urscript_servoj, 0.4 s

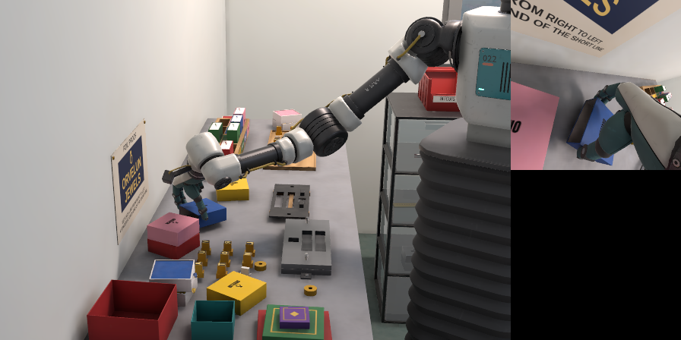R joints 26 38 53 -5 -93 79, 353 -654 50, -23 6 -97, -26 -97 0, 85, tips 15 -3 124, 24 97 125, 6 97 125, -10 42 56, -22 41 51. Torso joints 387. Base. Camera 1584 408 738, -77 -54 -34, -57 82 0
servoj([0.4580, 0.6642, 0.9318, -0.0802, -1.6299, 1.3844])
rq_move(28)
set_thumb([0.015, -0.003, 0.124])
set_index([0.024, 0.097, 0.125])
set_middle([0.006, 0.097, 0.125])
set_ring([-0.010, 0.042, 0.056])
set_little([-0.022, 0.041, 0.051])
set_torso([0.387])
set_base([0.000, 0.000, 0.0000])

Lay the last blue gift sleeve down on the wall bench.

servoj([0.3929, 0.8200, 1.2227, 0.3421, -1.7913, 1.2198])
rq_move(68)
set_thumb([0.015, 0.012, 0.126])
set_index([0.024, 0.088, 0.126])
set_middle([0.007, 0.091, 0.126])
set_ring([-0.011, 0.043, 0.056])
set_little([-0.021, 0.042, 0.052])
set_base([0.000, 0.000, 0.0001])
